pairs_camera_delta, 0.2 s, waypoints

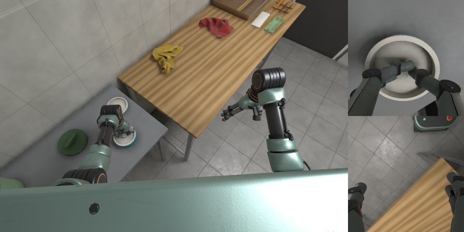R 287 -2 729, 0 46 89, -100 5 -3, 126, tips 0 -75 146, 12 74 147, -12 74 147. L -259 96 911, -1 46 89, 100 -5 4, 2, tips 0 11 143, 12 5 139, -12 -21 145. Base. Camera 1658, 0 -46 -89

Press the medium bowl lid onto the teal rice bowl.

R: position x=-1 y=-3 z=+2 rotation rx=-0.1 ry=+0.1 rz=-0.1 | L: position x=-1 y=+2 z=+2 rotation rx=+0.0 ry=+0.6 rz=-0.2 grip=+4 thumb thumb_x=+0 thumb_y=+3 thumb_z=+0 index index_x=+0 index_y=-3 index_z=+0 middle middle_x=+0 middle_y=-3 middle_z=+0 | base forward=+0 left=+0 turn_left=+0.0
